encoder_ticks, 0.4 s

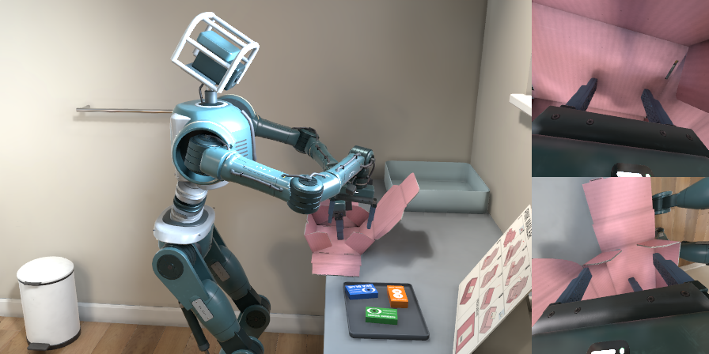R joints 75 22 -77 87 82 -99 -25, 462 -68 916, -12 1 -99, -99 1 12, 109. L joints 67 30 -88 101 63 -83 71, 440 91 816, 11 0 -99, 2 100 0, 79. Torso joints 389. Base. Camera 389 -1756 1599, -10 95 -31, 99 11 0
2899,2298,1177,3042,2983,916,1758,109,2814,2392,1046,3199,2764,1109,2856,79,389,0,0,2048

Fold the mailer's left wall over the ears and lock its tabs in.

2880,2289,1167,3011,2977,927,1738,109,2806,2387,1037,3187,2752,1119,2856,79,388,0,0,2048
